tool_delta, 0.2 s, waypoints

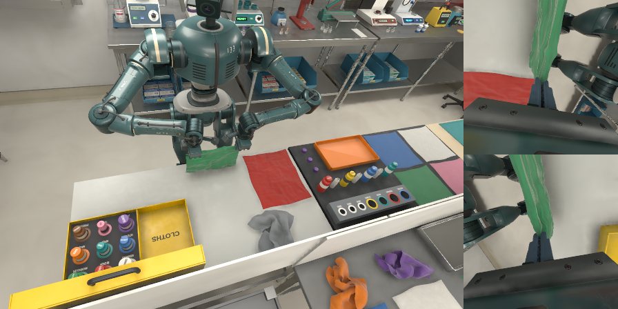R -70 815 643, -8 97 22, 29 24 -93, 2. L 128 816 707, -6 97 24, -28 -24 93, 2. Base. Camera 961, 10 77 63, 99 -13 0

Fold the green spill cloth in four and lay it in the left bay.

R500475506505500500498 L499525506495500500498 B500500500
